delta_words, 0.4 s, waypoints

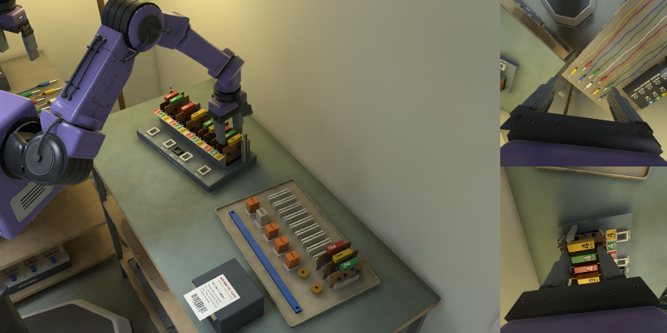R -54 907 1074, 1 100 -1, -72 0 -70, 52. L -628 752 1238, 0 100 0, -92 0 40, 94. Base. Camera 1018, 0 69 72, 100 0 0

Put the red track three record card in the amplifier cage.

R up 12 tipaway 0 L right 0 B500500500
